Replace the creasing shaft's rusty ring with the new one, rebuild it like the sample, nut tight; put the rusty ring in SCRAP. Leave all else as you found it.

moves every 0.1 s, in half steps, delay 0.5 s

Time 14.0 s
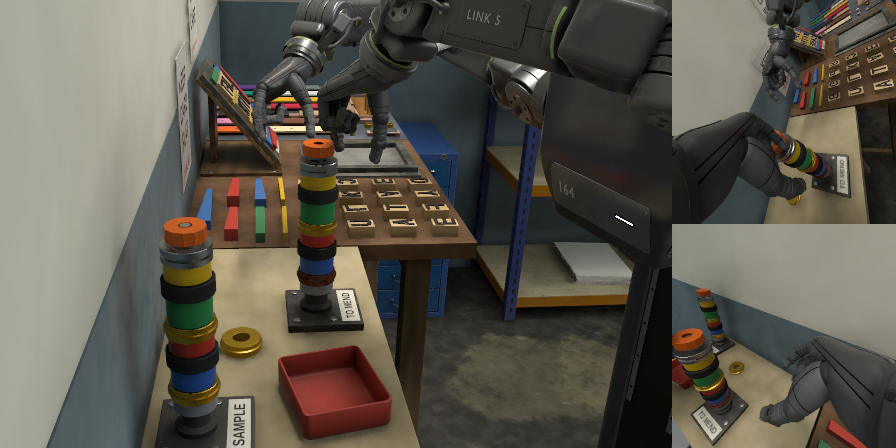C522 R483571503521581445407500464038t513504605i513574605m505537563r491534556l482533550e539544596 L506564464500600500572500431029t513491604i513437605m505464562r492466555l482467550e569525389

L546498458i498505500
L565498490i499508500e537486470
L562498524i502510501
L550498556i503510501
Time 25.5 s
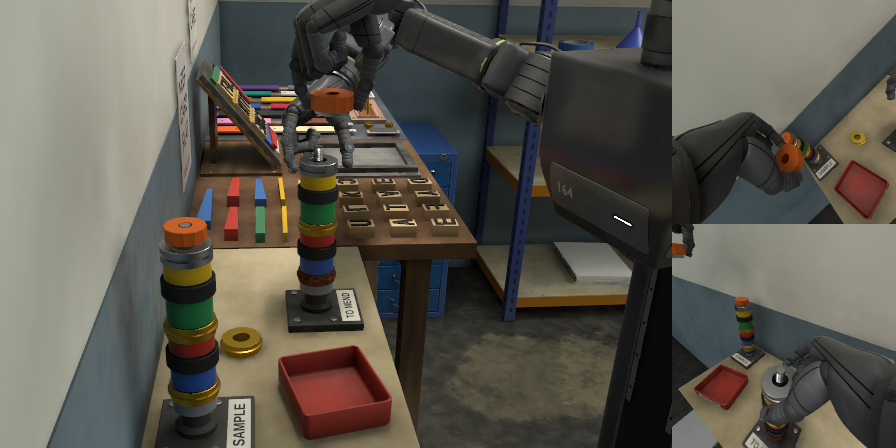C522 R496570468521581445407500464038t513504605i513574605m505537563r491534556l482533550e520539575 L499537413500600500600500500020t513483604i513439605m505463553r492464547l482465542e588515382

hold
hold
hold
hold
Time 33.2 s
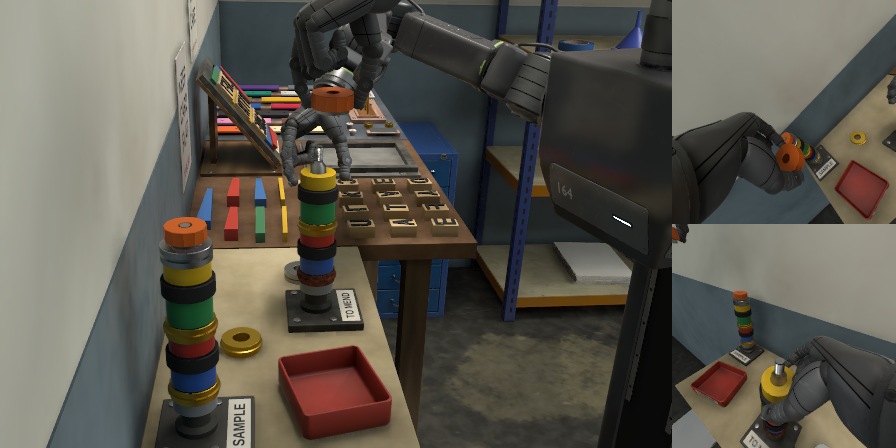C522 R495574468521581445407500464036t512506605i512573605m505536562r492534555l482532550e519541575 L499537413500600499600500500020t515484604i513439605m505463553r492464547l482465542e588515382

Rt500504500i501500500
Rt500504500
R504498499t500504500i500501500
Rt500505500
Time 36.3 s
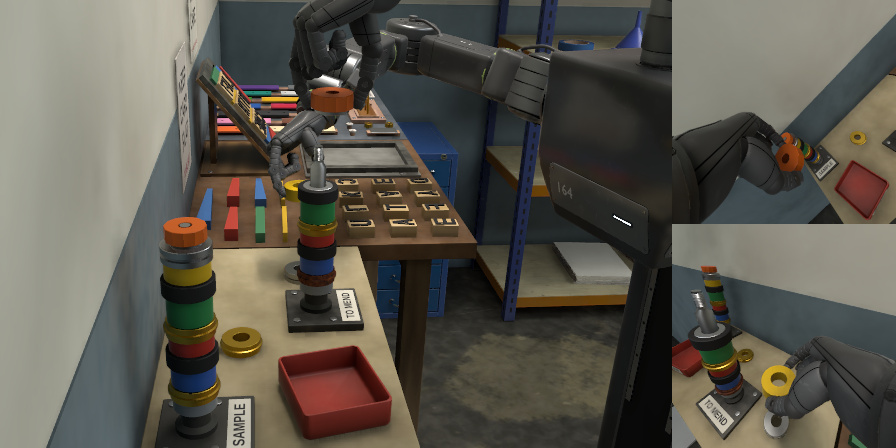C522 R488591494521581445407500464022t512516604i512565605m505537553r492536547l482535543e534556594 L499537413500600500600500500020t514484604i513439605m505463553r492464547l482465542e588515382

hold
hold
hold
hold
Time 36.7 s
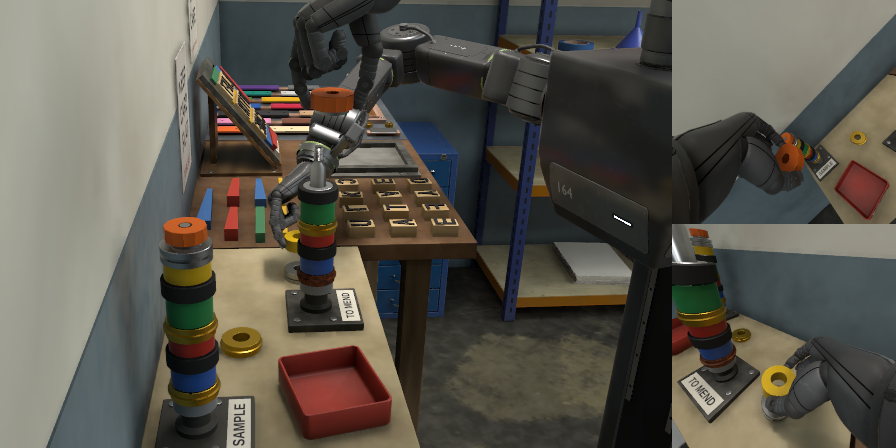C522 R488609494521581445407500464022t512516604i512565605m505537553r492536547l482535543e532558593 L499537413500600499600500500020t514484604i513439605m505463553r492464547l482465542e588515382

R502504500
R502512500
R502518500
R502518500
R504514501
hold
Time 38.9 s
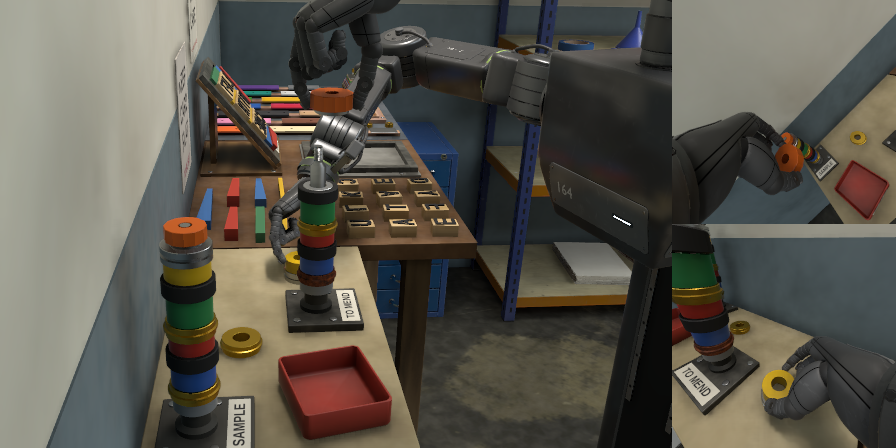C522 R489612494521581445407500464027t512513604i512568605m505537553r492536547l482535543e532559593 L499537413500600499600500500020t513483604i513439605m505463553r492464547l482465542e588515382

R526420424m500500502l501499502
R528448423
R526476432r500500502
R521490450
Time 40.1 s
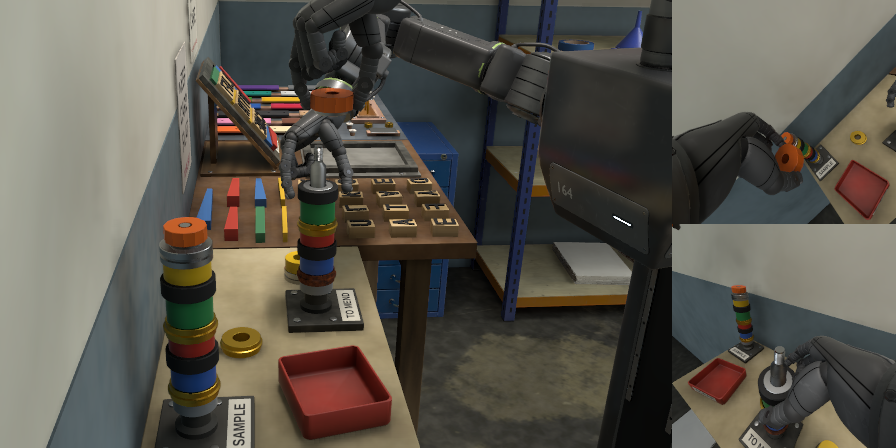C522 R495578468521581445407500464042t513502604i513576605m505537562r492534556l482533550e519544576 L499537413500600500600500500020t513483604i513439605m505463553r492464547l482465542e588515382

Rt500504500i500495500
Rt500504500i500495500
Ri500495500
Rt500504500i500495500
Rt500504500i499500500
Rt500503500i500497500
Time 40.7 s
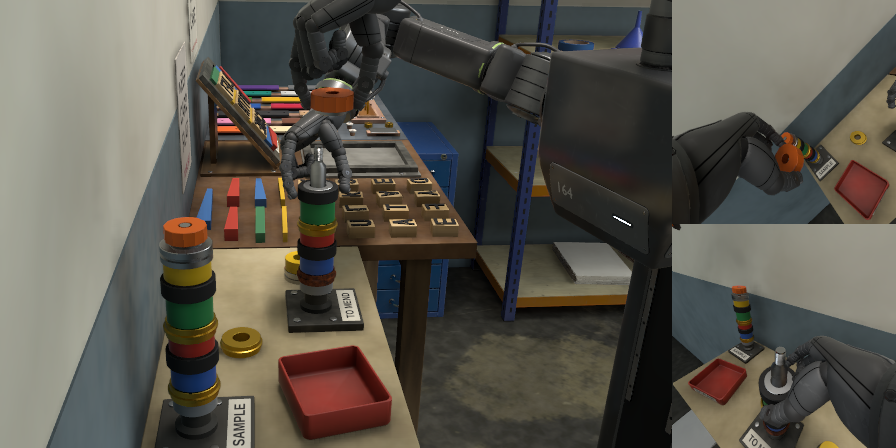C522 R495578468521581445407500464036t513506604i513572605m505537562r492534556l482533550e519544576 L499537413500600500600500500020t513483604i513439605m505463553r492464547l482465542e588515382

Rt500511499i501489499m500500499r500500498l500500499
Rt501518498i502480497m500500497l500500498
Rt501521497i502478496r500500497
R504496501t501522496i502477495m500500497l501500498
R504476501m500500497r500500498l501500498 Lt503478495
R504450501r500500498
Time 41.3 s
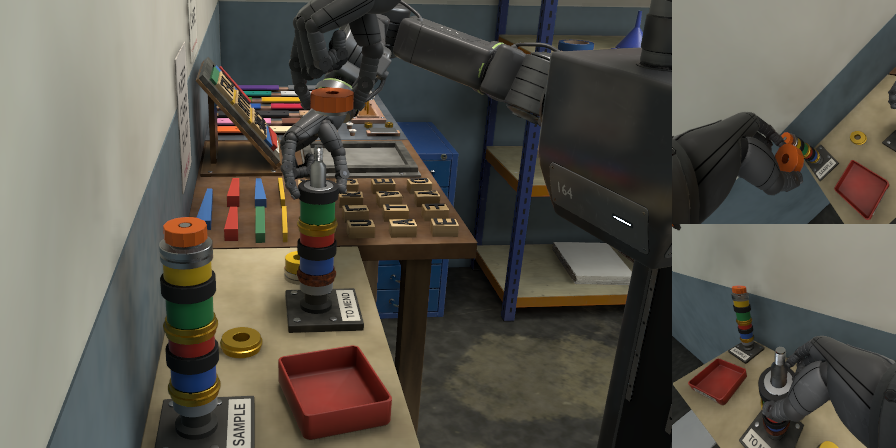C522 R495578468521581445407500464030t513510604i512569605m505537562r492534556l482533550e519544576 L499537413500600500600500500020t513483604i513439605m505463553r492464547l482465542e588515382

R502416500m500500497r500500498l500500498
R503394503e510456492
R502394507m500500498r500500498l500500498
R500410516m500500498r500500498
R493450535
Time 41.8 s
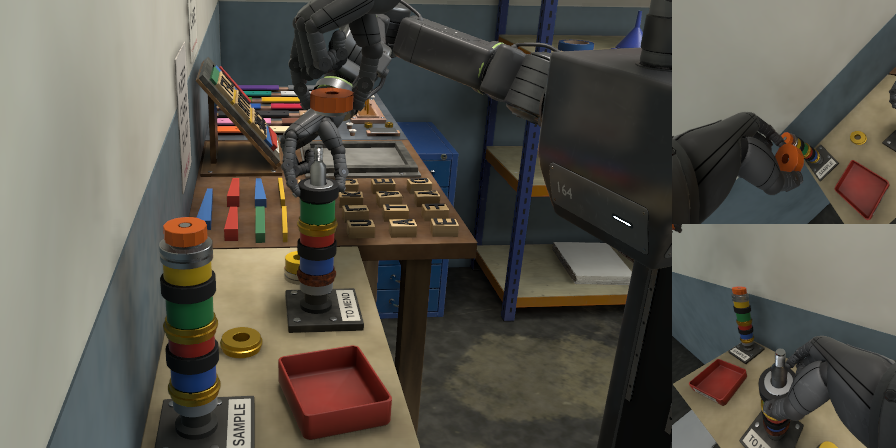C522 R495577468521581445407500464028t513511605i512567605m505537558r492534552l483533547e519543576 L499537413500600500600500500020t514484604i513439605m505463553r492464547l482465542e588515382

R485490558m500501498r500501498l500501499
R479528581
R477552595
R477568597
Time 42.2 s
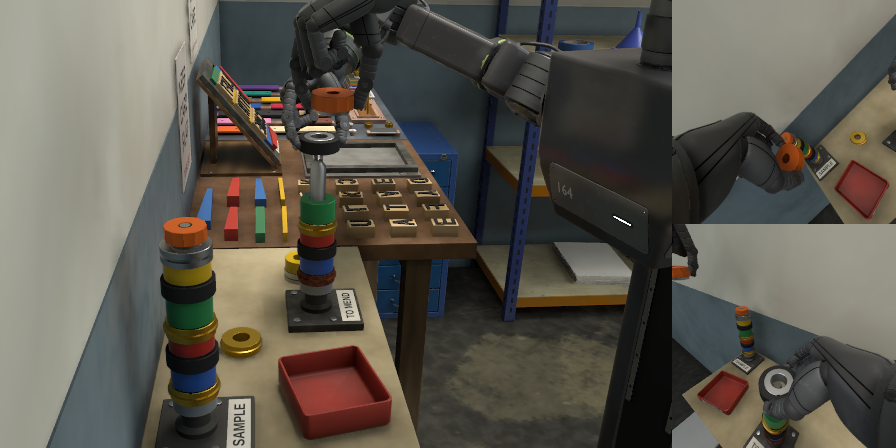C522 R495561468521581445407500464028t513511605i512567605m505537555r492534550l482533545e520537575 L499537413500600500600500500020t515484605i513439605m505463553r492464547l482465542e588515382

R479582590r499501499l500501499 Lt500478494
R485596566
R491610541
R499620518e515528514
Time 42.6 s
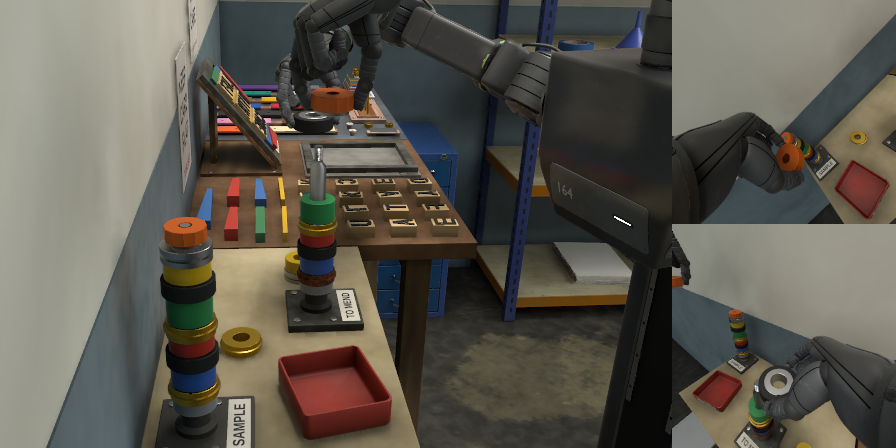C522 R492559478521581445407500464028t513511605i512567605m505538553r492535548l482533544e524540581 L499537413500600500600500500020t515484605i513439605m505463553r492464547l482465542e588515382

R502624507e505522505
R503624503502500500500e498522501
R504618501
R504600501
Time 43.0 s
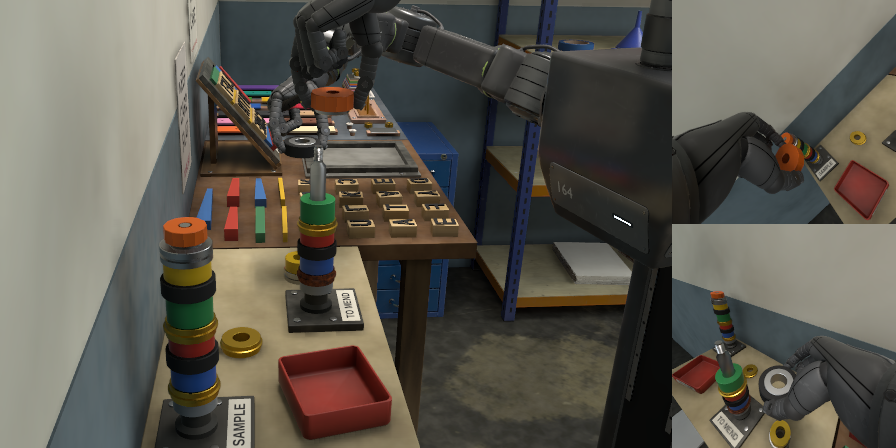C522 R489574492521580444407500464028t513511605i512567605m505538553r491536547l482534543e532550592 L499537413500600500600500500020t514483605i513439605m505463553r492464547l482465542e588515382

R504578499
R504546501
hold
hold
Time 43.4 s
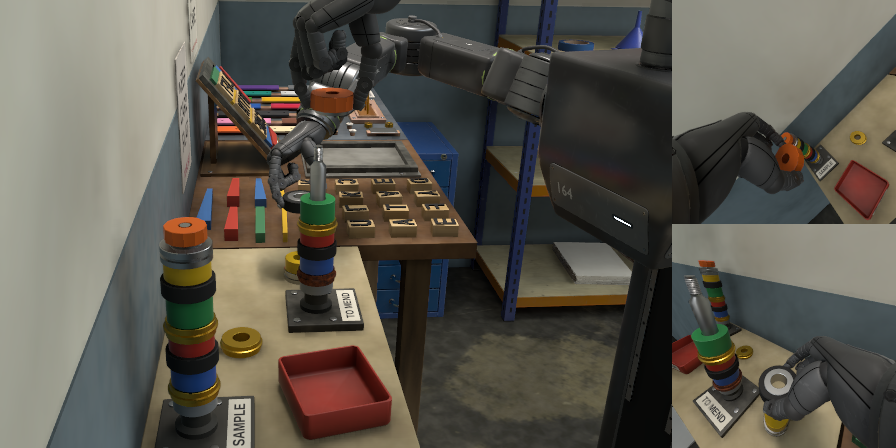C522 R488595494521581445407500464028t513511605i512567605m505538553r491536547l482535543e534555594 L499537413500600500600500500020t514483605i513439605m505463553r492464547l482465542e588515382

hold
R502498499
hold
R502502499
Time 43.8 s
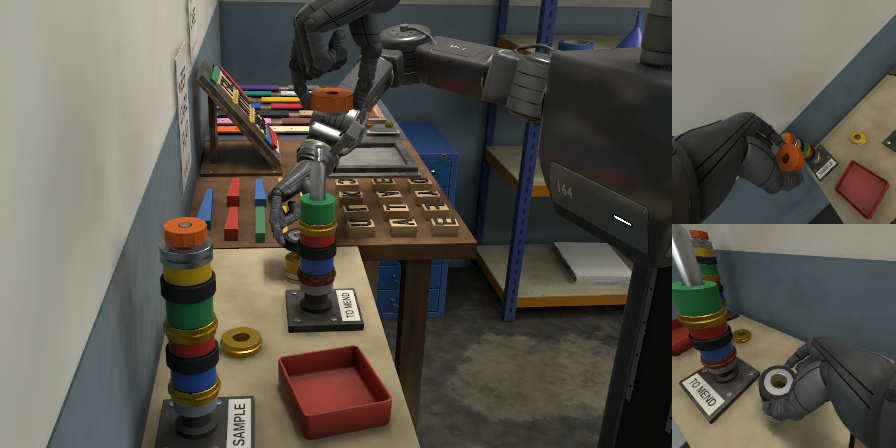C522 R489607494521581445407500464028t513511605i512567605m505538553r491536547l482535543e533559594 L499537413500600499600500500020t514483605i513439605m505463553r492464547l482465542e588515382

R502510499
R502516499
R500520498
R500516498t500522496l500501500
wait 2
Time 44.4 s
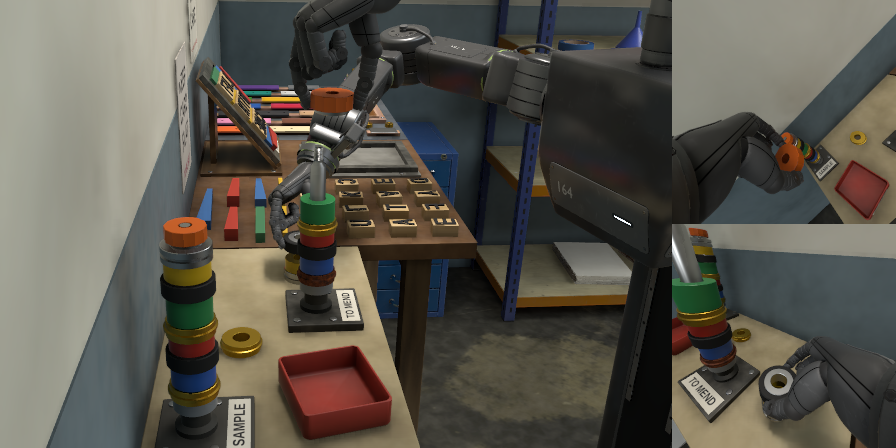C522 R489608494521581445407500464028t513511605i512567605m505538553r491536547l482535543e533559594 L499537413500600499600500500020t514483605i513439605m505463553r492464547l482465542e588515382

hold
R502500500t501517497i503482497
R502502500t500506500i501494500
R502500500t500499500i500501500
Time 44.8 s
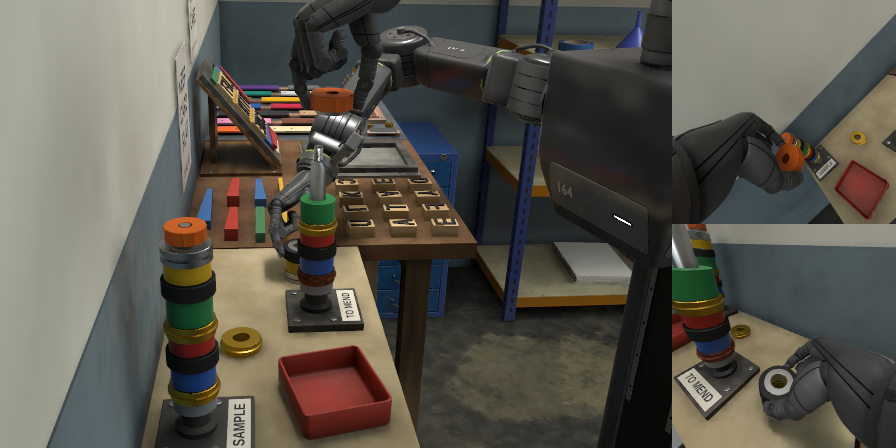C522 R488611493521581445407500464028t512511605i512567605m505538553r491536547l482535543e532559593 L499537413500600499600500500020t514483605i513439605m505463553r492464547l482465542e588515382

R502494499t500499500i499501500
R503472497t499498500i499502500
R505444489t500498500i500502500
R508414469t500494500i500505500m500500501r500499501l500499501
R512396445t501496500m500499505r500498503l500498504
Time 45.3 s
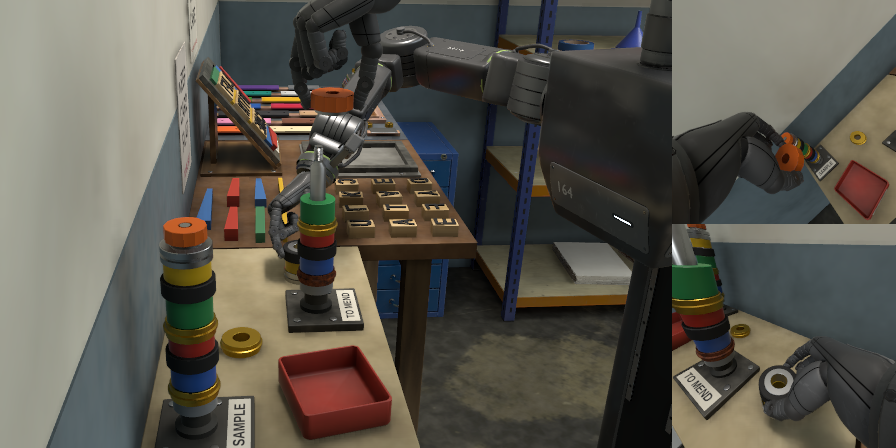C522 R488611494521581445407500464029t512511605i513567606m505538553r491536547l482535543e532560593 L499537413500600499600500500020t514483605i513439605m505463553r492464547l482465542e588515382

R517390426m500498506r500499505l500499503e456450454
R520396414i501501500m500499506r500499503l501499505e449444441
R527420410m500500505r500500502
R531446413r500500502l501499503
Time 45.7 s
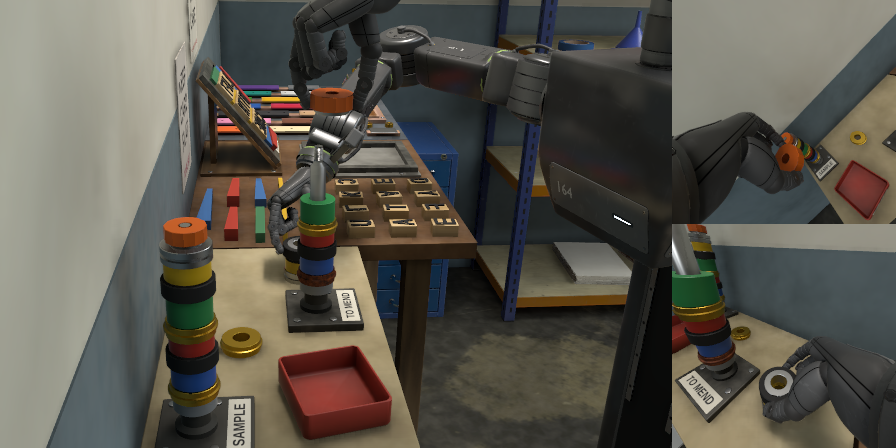C522 R488608493521581445407500464032t511508605i512570606m505538553r491536547l482535543e532559593 L499537413500600499600500500020t514483605i513439605m505463553r492464547l482465542e588515382

R529472427l500499502
R522488446m500500501r500500502l500500501
R514496469r500500502l500500501
hold
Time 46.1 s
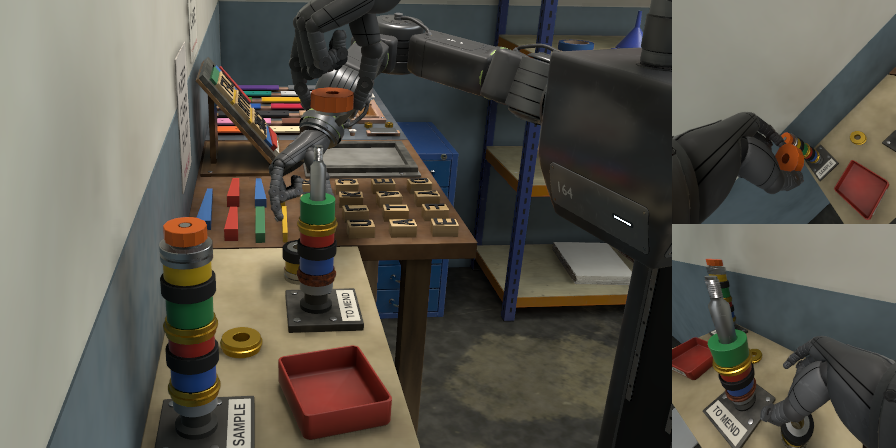C522 R490591483521581445407500464038t512505605i512574606m505536559r491534551l481534546e526552587 L499537413500600499600500500020t514483605i513439605m505463553r492464547l482465542e588515382

Rr500500502
hold
hold
Rt500502500i500498500
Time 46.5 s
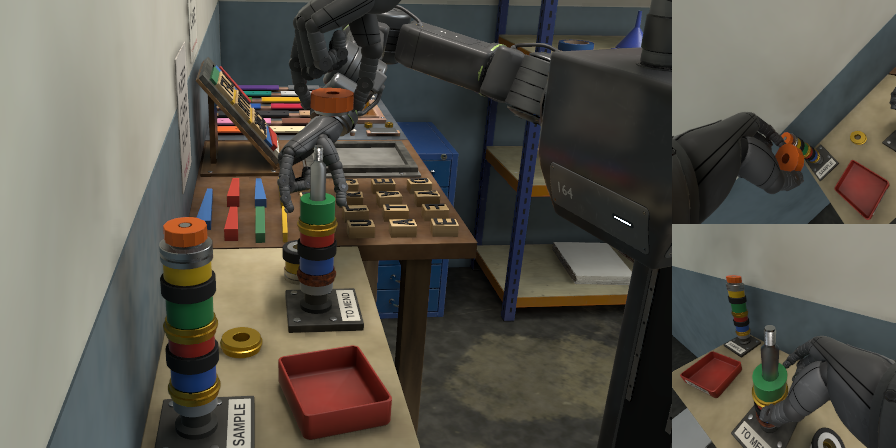C522 R494584469521581445407500464038t512504605i513574606m505537562r491534553l482533549e519547577 L499537413500600499600500500020t514483605i513439605m505463553r492464547l482465542e588515382

Rt500504500i500496500
hold
Rt500504500i500496500
Rt500503500i500496500
Rt500503500i500496500
Rt500504500i500495500
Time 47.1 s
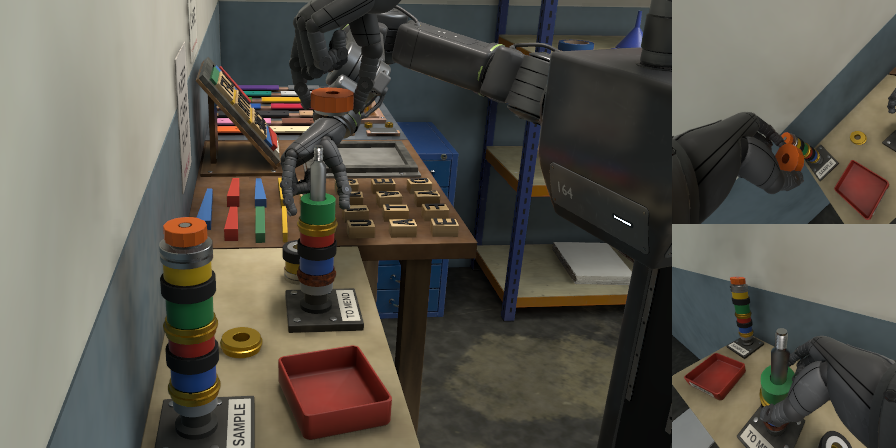C522 R495584468521581445407500464037t512505605i513573606m505537562r491534556l482533550e518546576 L499537413500600500600500500020t514483605i513439605m505463553r492464547l482465542e588515382

Rt500504500i500495500
Rt500504500i500499500
Rt500504500
Rt500502499i500496499
Rt501510499i501487498m500500499r500500498l501500499
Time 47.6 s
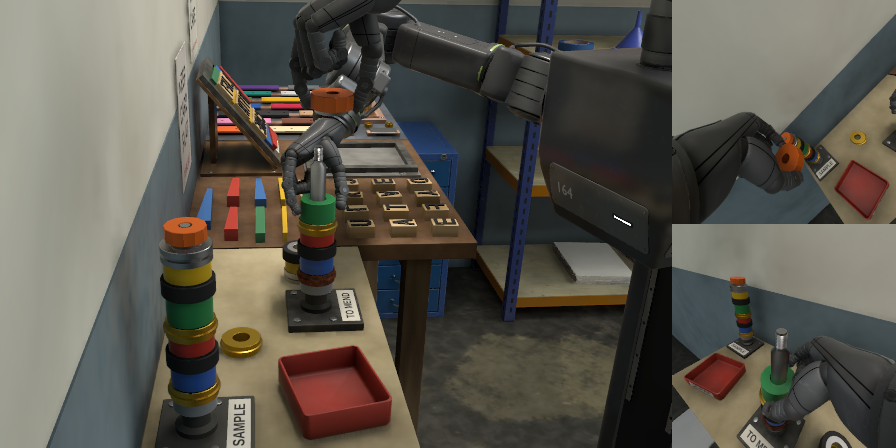C522 R495584468521581445407500464029t512510605i513567606m505537562r491534556l482533550e518546576 L499537413500600500600500500020t514483605i513439605m505463553r492464547l482465542e588515382

Rt501517496i502479495m500500497l501500498
Rt502520496i503477495r500500497
R504494499t502521495i503477494m500500497l501500498
R504474499t501521495m500500497r500500498l501500498
R504446499r500500498
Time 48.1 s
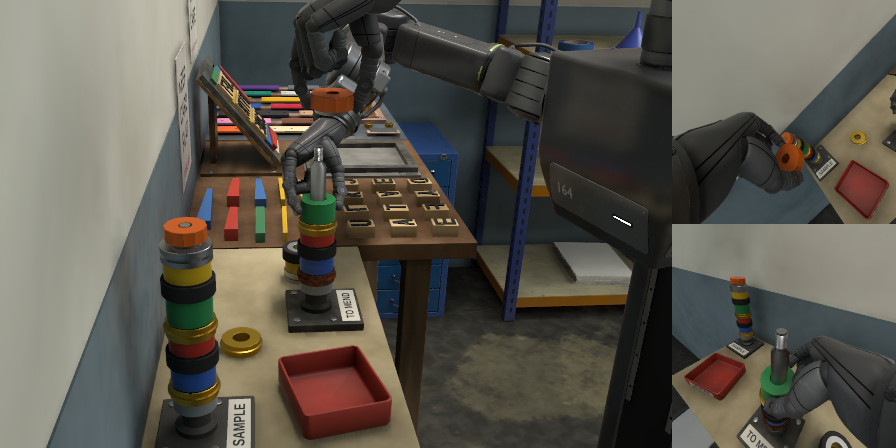C522 R495584468521581445407500464025t513513604i513565605m505537562r491534556l482533550e518546576 L499537413500600500600500500020t514483605i513439605m505463553r492464547l482465542e588515382

R502412500t502521495m500500497r500500498l500500498
R502388500
R504376501m500500498r500500498l500500498e511448490
R503378503m500500498r500500498
R499402512
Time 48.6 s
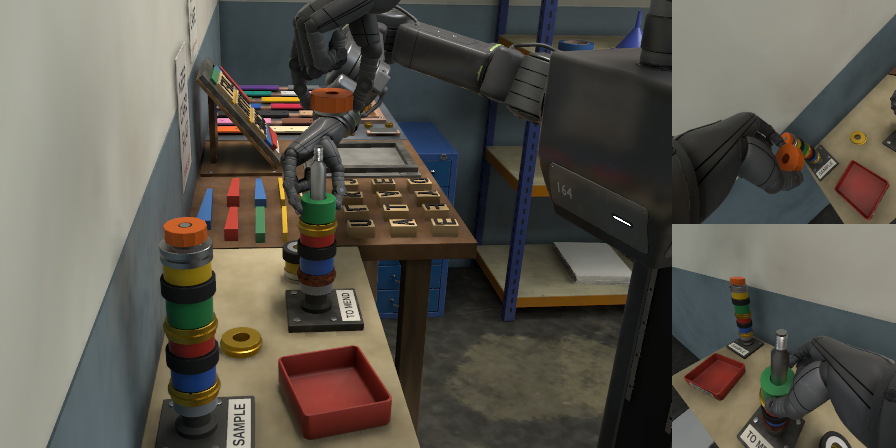C522 R495583468521581445407500464023t512515604i513564605m505537558r492534553l483533547e518546575 L499537413500600500600500500020t514483605i513439605m505463553r492464547l482465542e588515382

R495436526
R490486547t503521495i502478494m500501499r500501498l500501499
R485528566
R480560584
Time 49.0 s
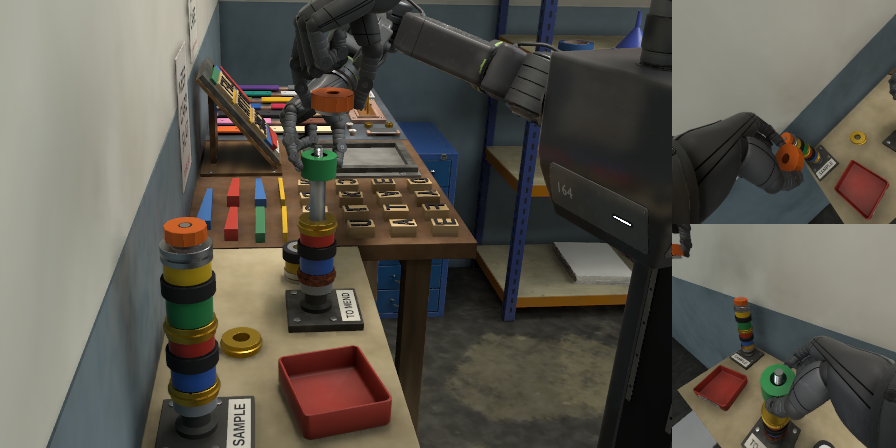C522 R495567468521581445407500464023t512515604i513563605m505537555r492534551l482533545e519540575 L499537413500600500600500500020t514483605i513439605m505463553r492464547l482465542e588515382

R478576592
R479588588
R482598578
R487610557
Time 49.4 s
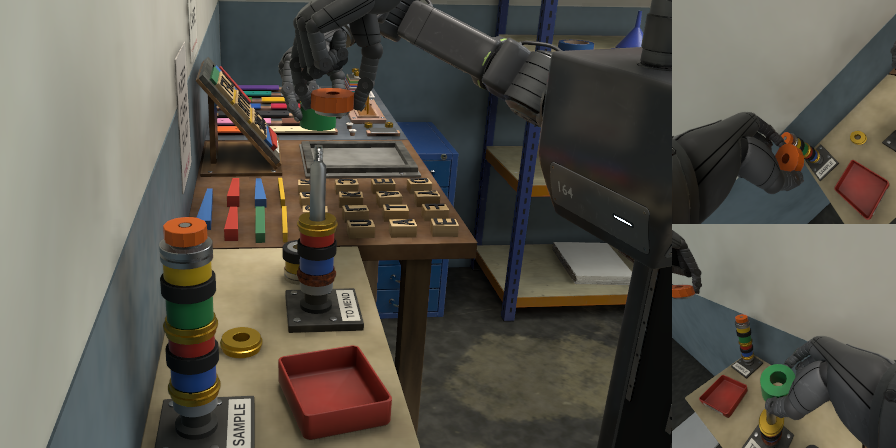C522 R494555471521581445407500464023t512515604i513563605m505537554r492534549l482533544e522536577 L499537413500600500600500500020t514483605i513439605m505463553r492464547l482465542e588515382

R492618537
R499624518
R502622507e503522503
R503604503
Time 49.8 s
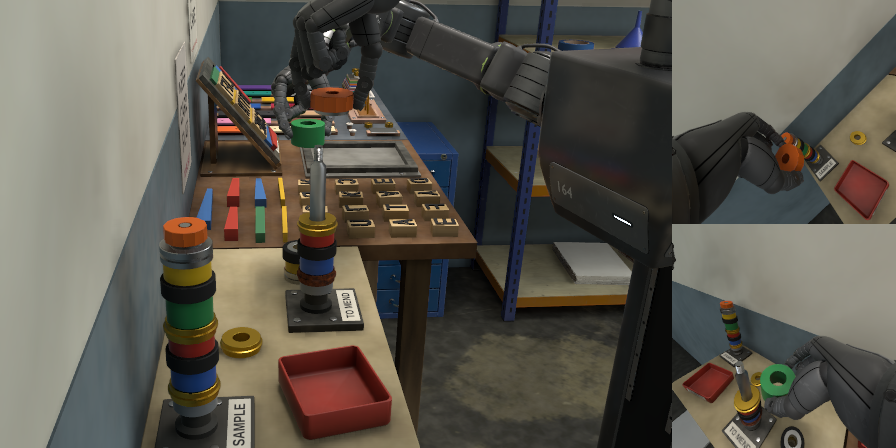C522 R490566486521581445407500464023t513515604i513563605m505538553r492534548l482534544e529547588 L499537413500600500600500500020t514483605i513439605m505463553r492464547l482465542e588515382

R504580501
R504548501
hold
hold
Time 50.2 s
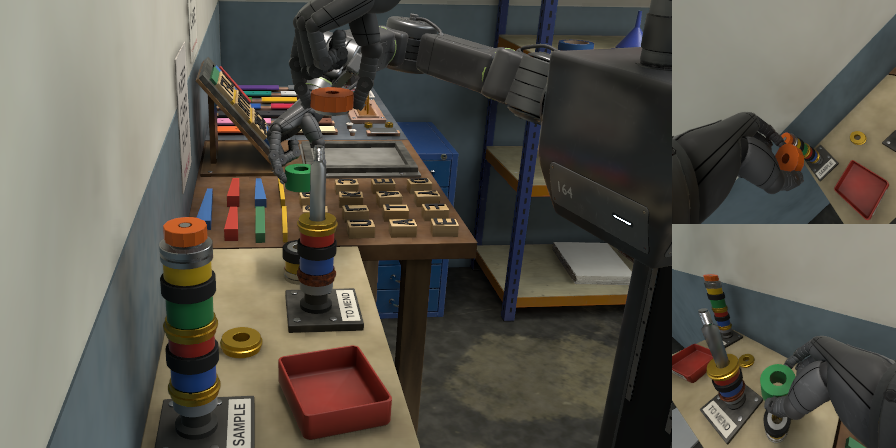C522 R488586493521581445407500464023t513515604i513563605m505538553r492534548l482534544e534555594 L499537413500600500600500500020t514483605i513439605m505463553r492464547l482465542e588515382

hold
hold
R502504500
R502512500
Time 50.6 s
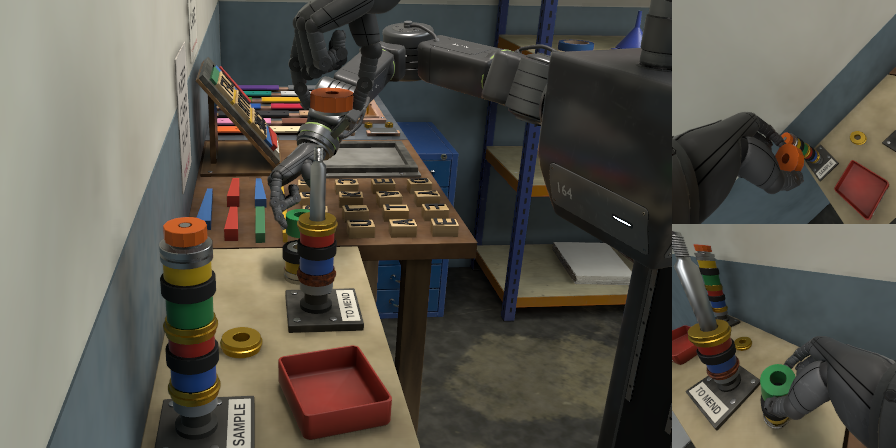C522 R488601494521581445407500464023t513515604i513563605m505538553r492534548l482534544e534558594 L499537413500600499600500500020t514483605i513439605m505463553r492464547l482465542e588515382

R502518500
R502518500
R502512500
R502506500
hold
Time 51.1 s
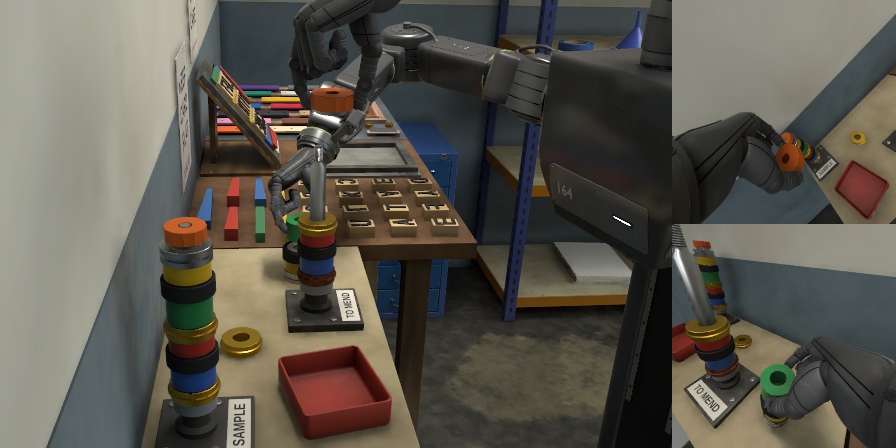C522 R489602494521581445407500464023t513515604i513563605m505538553r492534548l482534544e534558594 L499537413500600499600500500020t514483605i513439605m505463553r492464547l482465542e588515382

hold
hold
R502500499t501511498i501489498r500501500
Rt499500500i500499500r500500499
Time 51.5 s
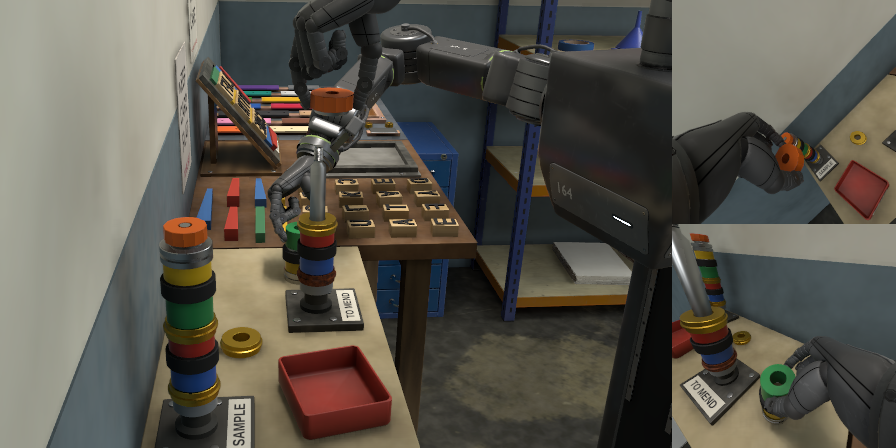C522 R488605494521581445407500464023t513515604i513563605m505538553r492534548l482534544e533558594 L499537413500600499600500500020t514483605i513439605m505463553r492464547l482465542e588515382

Rt500499500i500501500r500499500
R502494499t500499500i500502500r500499500
R503476497t500499500i500502500
R505454489t500498500i500502500
R508438467t500491500i500508500m500499503r500500502l500500501
R514432439t500490500i500509500m500499506r500501504l500499504
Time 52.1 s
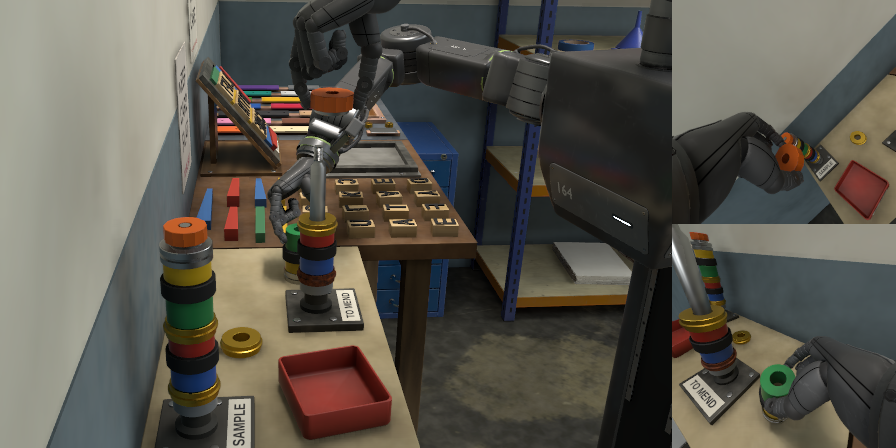C522 R488606494521581445407500464025t513513604i513564605m505538553r492535547l482534544e533559594 L499537413500600499600500500020t514483605i513439605m505463553r492464547l482465542e588515382

R520436414t500492500m500498506r500500504
R525444401t500497500m500500505
R529460404m500500504r500500502e440468429
R530476417l500500501e449474433
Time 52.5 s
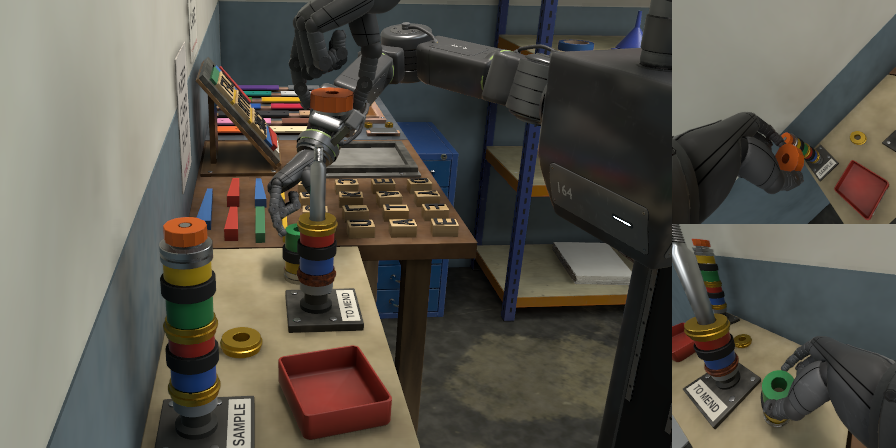C522 R489602493521581445407500464028t512511604i513567605m505538553r492534548l482534544e533558594 L499537413500600499600500500020t514483605i513439605m505463553r492464547l482465542e588515382

R525488436r500500502l500500501e462480447
R520496456l500500501
R513498474r500500502l500500501
Rl500500501
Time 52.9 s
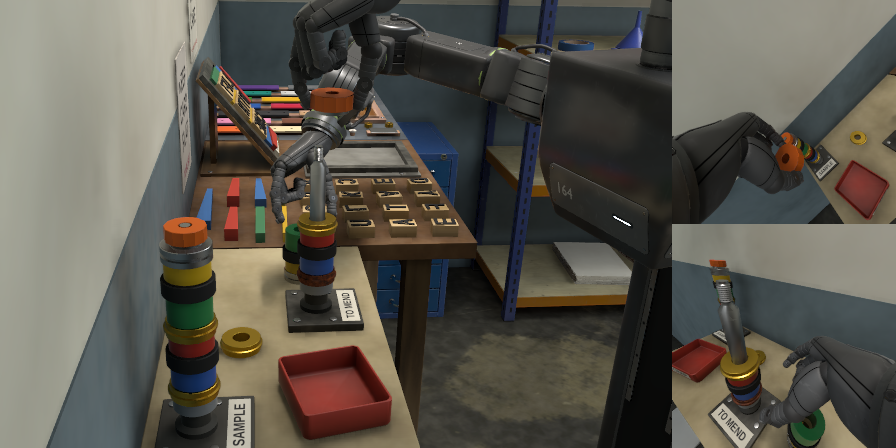C522 R491591479521581445407500464040t512503605i513575605m505536560r492534552l482533547e525553586 L499537413500600499600500500020t514483605i513439605m505463553r492464547l482465542e588515382

Rl501500502
hold
Rr500500501
hold
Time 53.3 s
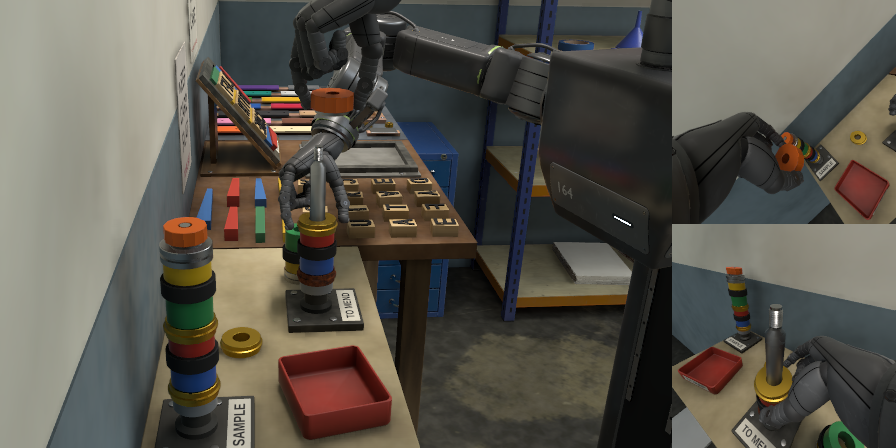C522 R495589469521581445407500464040t512503605i513575605m505536562r492534554l482533548e518550577 L499537413500600499600500500020t514483605i513439605m505463553r492464547l482465542e588515382

Rt500504500i500495500
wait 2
Rt500503500i500495500
Rt500503500i500495500
Rt500503500
Rt500504500i500501500
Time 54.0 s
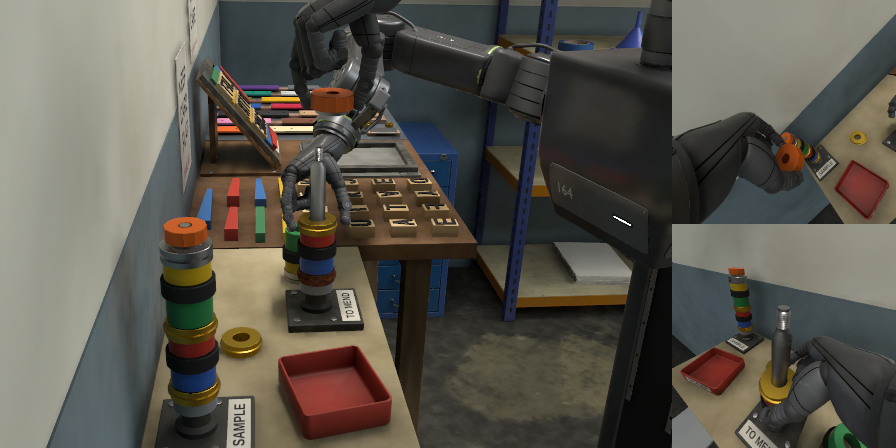C522 R495589468521581445407500464038t512504605i513573605m505536562r492534556l483533550e517549575 L499537413500600500600500500020t514483605i513439605m505463553r492464547l482465542e588515382

Rt500504500
Rt500504500
Rt500501500i500499500
Rt501508499i501490499m500500499r500500499l500500499
Rt501515498i501482498m500500497r500500497l500500498
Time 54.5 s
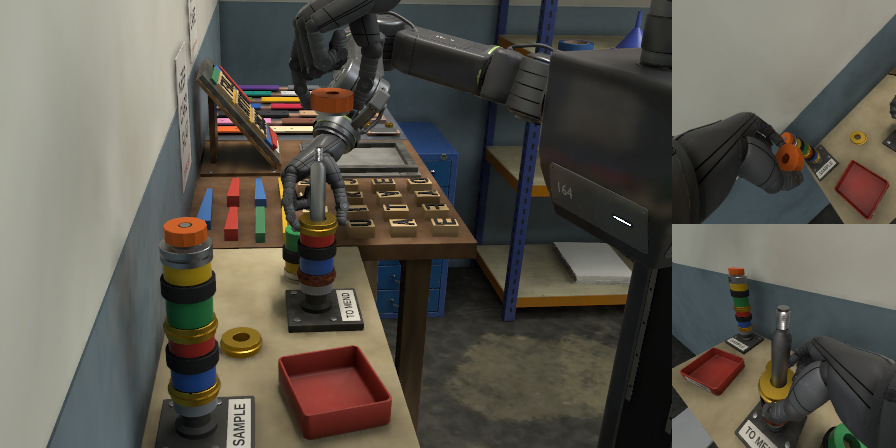C522 R495589468521581445407500464031t512508605i513569605m505536562r492534556l483533550e517549575 L499537413500600500600500500020t514483605i513439605m505463553r492464547l482465542e588515382

Rt502521496i502478496
Rm500500497l501500498
R502486500t502523495i502478496m500500497r499500498l501500498
R502462500r499500498
R502430500m500500497r500500498l500500498
R502400500r500500498l500500498
R502378500
R502368499m500500498r500500498l500500498e510444492
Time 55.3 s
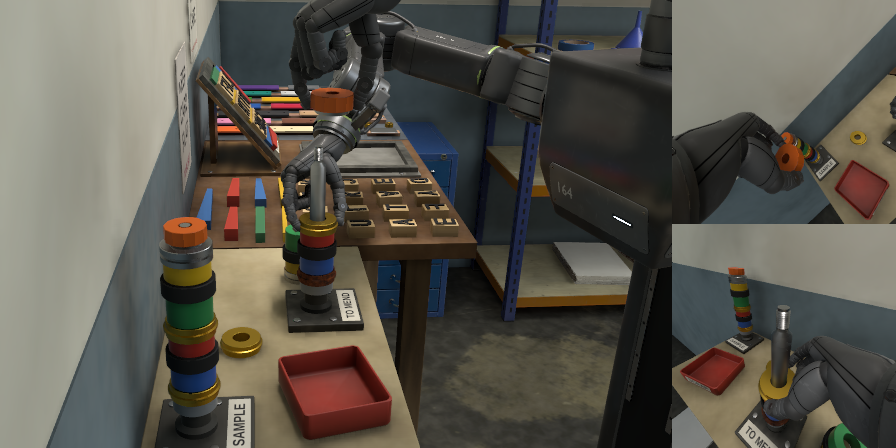C522 R495589468521581445407500464027t512512604i513567605m505536559r492534553l482533548e517549575 L499537413500600500600500500020t514483605i513439605m505463553r492464547l482465542e588515382

R500378502
R494398507
R480436520m500501499r500501498l500501499
R460480533
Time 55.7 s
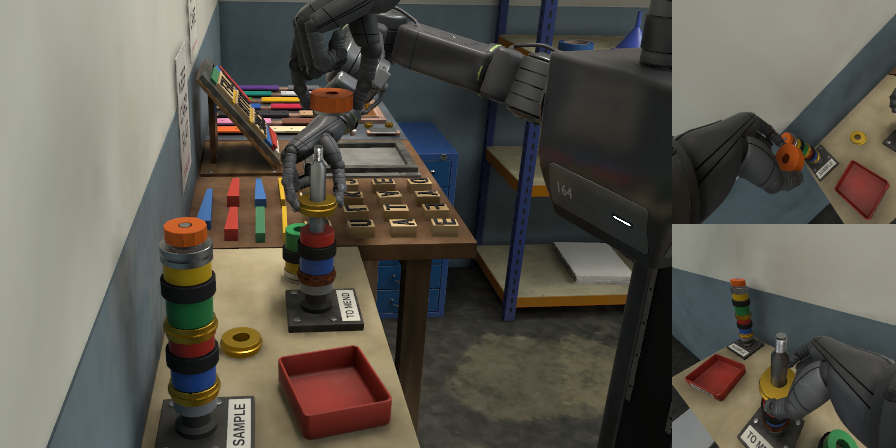C522 R495581468521581445407500464026t512513604i512568605m505536556r492534551l483533546e518546576 L499537413500600500600500500020t514483605i513439605m505463553r492464547l482465542e588515382

R442520549
R429548560
R421564566
R418568570r499501499l500501499
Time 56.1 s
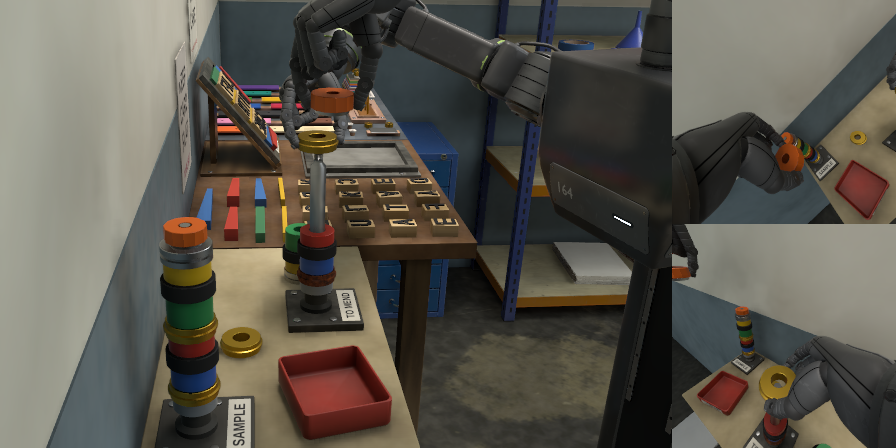C522 R495560468521581445407500464026t512513604i512568605m505536554r492534549l482533544e520538575 L499537413500600500600500500020t514483605i513439605m505463553r492464547l482465542e588515382

R419572568
R424578563e508536518
R437590552e503532511
R458606537e500532506
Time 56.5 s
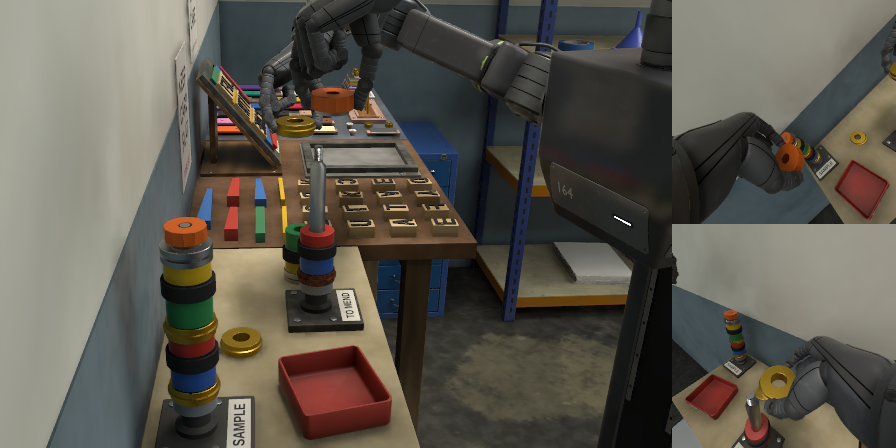C522 R486561475521581445407500464027t512513604i512568605m505537553r492535548l482534544e521541578 L499537413500600500600500500020t514483605i513439605m505463553r492464547l482465542e588515382

R476618523e499532504
R491624510
R499626504
R504624501
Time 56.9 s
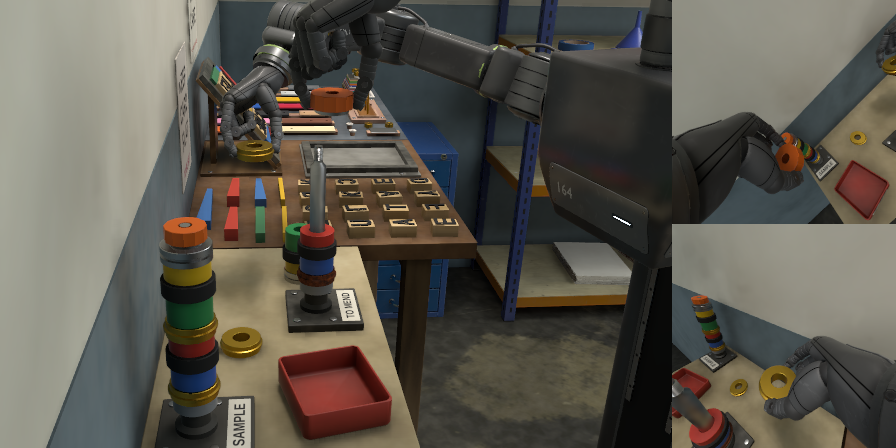C522 R472573486522581445407500464027t512513604i512568605m505537553r491535547l482535543e523549583 L499537413500600499600500500020t514483605i513439605m505463553r492464547l482465542e588515382

R504612501
R504592501
R504562501
R504532499
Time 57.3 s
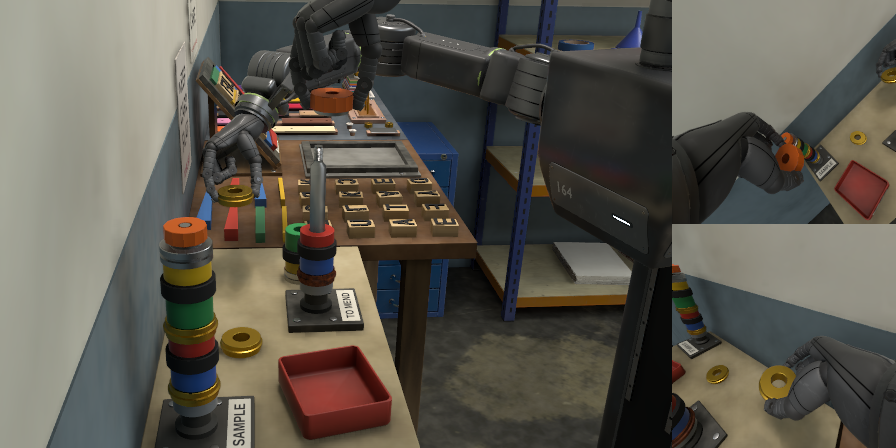C522 R466592491521581445407500464027t512513604i512568605m505537553r491535547l482535543e524554584 L499537413500600499600500500020t514483605i513439605m505463553r492464547l482465542e588515382

R504510499
hold
hold
hold
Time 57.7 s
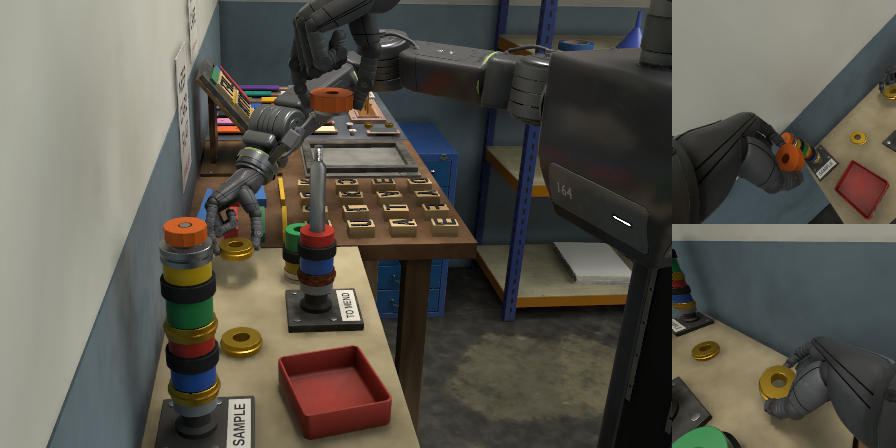C522 R466612491521581445407500464027t512513604i512568605m505537553r491535547l482535543e522560583 L499537413500600499600500500020t514483605i513439605m505463553r492464547l482465542e588515382

Rt501521495i503477495r500501500
hold
R502496499
hold
